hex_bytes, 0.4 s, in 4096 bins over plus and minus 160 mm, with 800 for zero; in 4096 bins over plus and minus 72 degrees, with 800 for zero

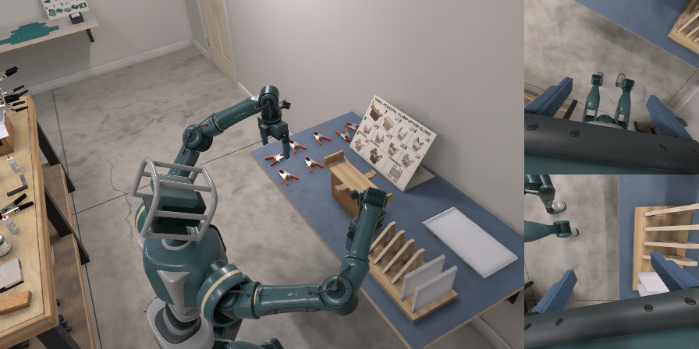R 202 1074 888, -11 98 15, 79 -1 61, 110. L -57 891 1170, 0 100 0, 62 0 -78, 110. Base. Camera 2163, -8 65 76, 99 12 0

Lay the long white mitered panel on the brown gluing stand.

800800800800800800000800800800800800800000A2B73E7DD
